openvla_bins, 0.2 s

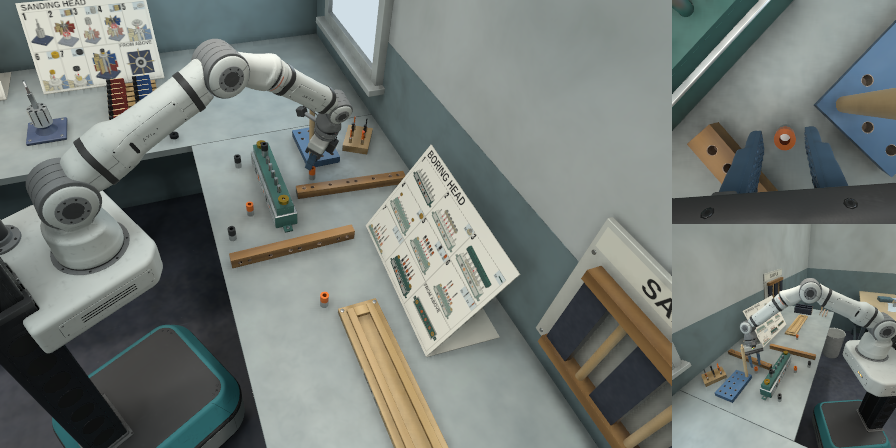R -72 -188 1467, -33 55 77, 37 -67 64, 35. Base. Camera 1019, 4 -68 -73

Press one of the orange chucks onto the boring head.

127 139 140 128 128 128 81 128 128 128
